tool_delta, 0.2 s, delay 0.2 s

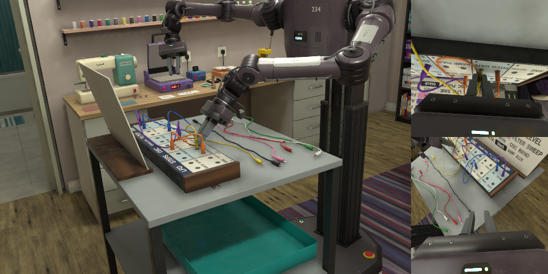R -146 281 1618, 3 83 -55, -98 12 13, 22. L -45 415 1158, -61 73 -32, 47 0 -88, 9. Base. Camera 491, -2 33 94, 100 6 0

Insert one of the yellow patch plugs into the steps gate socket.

R500501501500500500500 L517502514500502501491 B500500500
